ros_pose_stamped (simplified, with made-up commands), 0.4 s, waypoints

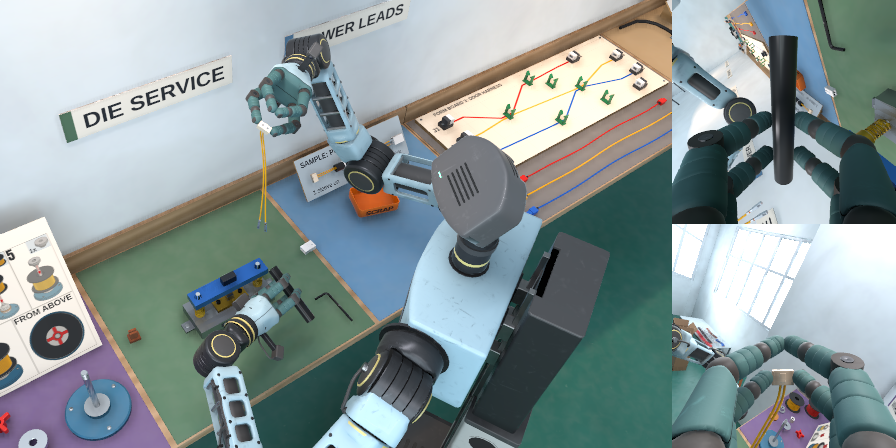R 433 8 542, -21 97 12, 88 13 45, 0, tips 19 -6 131, 19 7 131, -19 16 131, -19 -19 131. L 362 61 162, -8 -97 -24, 57 16 -81, 16, tips 19 16 131, 19 -17 131, -19 -17 131, -19 16 131. Base. Camera 15 743 1284, 23 -60 -76, -89 -45 9
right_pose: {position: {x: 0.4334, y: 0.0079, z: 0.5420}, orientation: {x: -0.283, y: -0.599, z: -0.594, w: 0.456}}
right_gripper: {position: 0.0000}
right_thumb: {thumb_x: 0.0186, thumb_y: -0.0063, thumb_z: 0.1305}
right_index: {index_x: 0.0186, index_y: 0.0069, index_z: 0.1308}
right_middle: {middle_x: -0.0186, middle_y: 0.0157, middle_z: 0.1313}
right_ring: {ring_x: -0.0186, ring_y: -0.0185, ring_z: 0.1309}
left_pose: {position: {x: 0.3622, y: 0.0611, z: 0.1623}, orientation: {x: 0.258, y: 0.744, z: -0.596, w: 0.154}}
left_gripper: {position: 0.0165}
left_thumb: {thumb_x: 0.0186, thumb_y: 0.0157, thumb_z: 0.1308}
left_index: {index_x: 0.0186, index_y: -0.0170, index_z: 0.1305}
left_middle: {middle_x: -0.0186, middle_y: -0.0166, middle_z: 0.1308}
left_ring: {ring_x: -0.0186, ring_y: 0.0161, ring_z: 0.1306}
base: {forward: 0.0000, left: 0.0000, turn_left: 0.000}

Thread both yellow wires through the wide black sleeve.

right_pose: {position: {x: 0.4237, y: 0.0141, z: 0.5573}, orientation: {x: -0.243, y: -0.582, z: -0.617, w: 0.471}}
right_gripper: {position: 0.0002}
right_thumb: {thumb_x: 0.0186, thumb_y: -0.0033, thumb_z: 0.1296}
right_index: {index_x: 0.0186, index_y: 0.0036, index_z: 0.1295}
right_middle: {middle_x: -0.0186, middle_y: 0.0092, middle_z: 0.1294}
right_ring: {ring_x: -0.0186, ring_y: -0.0123, ring_z: 0.1292}
left_pose: {position: {x: 0.3707, y: 0.0077, z: 0.1894}, orientation: {x: 0.303, y: 0.641, z: -0.642, w: 0.293}}
left_gripper: {position: 0.0015}
left_thumb: {thumb_x: 0.0186, thumb_y: 0.0125, thumb_z: 0.1299}
left_index: {index_x: 0.0186, index_y: -0.0113, index_z: 0.1288}
left_middle: {middle_x: -0.0186, middle_y: -0.0108, middle_z: 0.1290}
left_ring: {ring_x: -0.0186, ring_y: 0.0099, ring_z: 0.1283}
